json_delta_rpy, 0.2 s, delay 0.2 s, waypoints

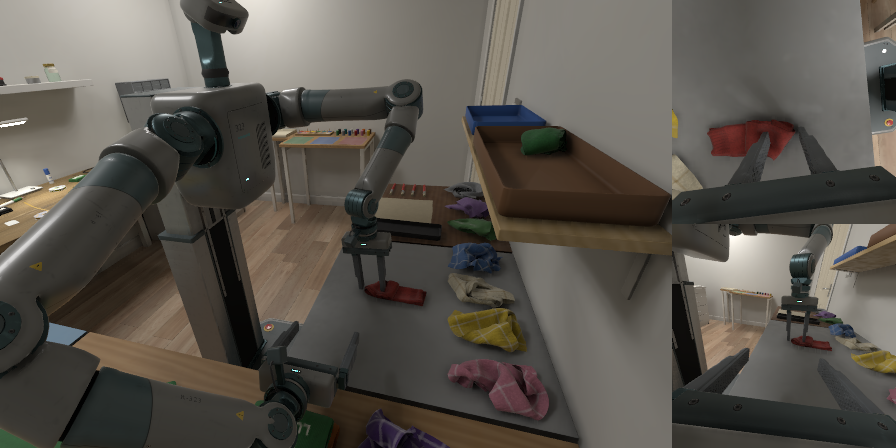R 401 -303 854, 0 97 -24, 100 0 -1, 125. L 453 -29 782, 10 0 -99, -99 7 -10, 53. Camera 591 -769 1377, -27 85 -46, 96 28 -5

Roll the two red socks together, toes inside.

{"right": {"position": {"x": 0.8, "y": 0.0, "z": -0.3}}, "left": {"position": {"x": 0.0, "y": 0.0, "z": -4.0}, "rotation": {"roll": -0.1, "pitch": 0.1, "yaw": 0.0}}}
